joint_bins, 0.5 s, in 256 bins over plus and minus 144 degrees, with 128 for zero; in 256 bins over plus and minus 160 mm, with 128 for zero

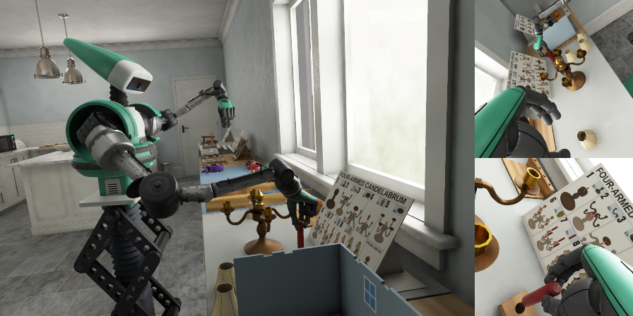R joints 45 34 -34 71 66 -66 -32, 594 -225 164, -1 -1 -100, 71 70 -1, 12, tips 15 35 124, 24 63 125, 6 62 125, -10 42 56, -22 41 51. L joints 81 84 -52 88 123 -101 -59, 381 421 465, 0 0 -100, -28 96 0, 41, tips 15 -19 124, 24 -75 126, 6 -75 125, -10 -40 66, -21 -39 60. Torso joints 359. Base. Camera 396 -1133 538, 2 99 -16, 100 -3 -8

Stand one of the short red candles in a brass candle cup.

132 129 127 140 127 121 140 0 128 128 128 128 128 128 128 128 128 128 128 128 128 128 128 128 128 128 128 128 128 128 111 128 128 128 128 128 128 128 128 128 128 128 128 128 128 128 129 128 128 128
